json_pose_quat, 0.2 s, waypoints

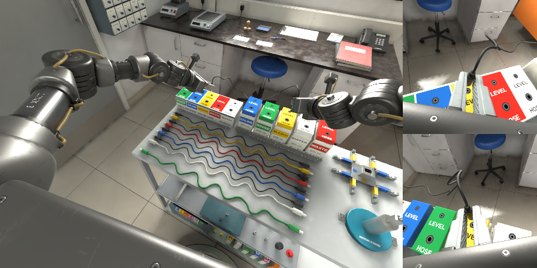R 710 -148 177, 78 25 -58, 31 -95 0, 11. L 772 201 128, 64 -51 -58, -62 -79 0, 11. Base. Camera 123 24 615, 60 20 -78, 32 -95 0
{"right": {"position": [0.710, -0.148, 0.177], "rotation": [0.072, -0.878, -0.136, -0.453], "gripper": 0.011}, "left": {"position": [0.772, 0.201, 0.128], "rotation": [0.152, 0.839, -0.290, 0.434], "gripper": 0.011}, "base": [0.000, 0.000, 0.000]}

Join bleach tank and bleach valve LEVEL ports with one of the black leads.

{"right": {"position": [0.706, -0.145, 0.164], "gripper": 0.000}, "left": {"position": [0.768, 0.198, 0.115], "gripper": 0.000}}
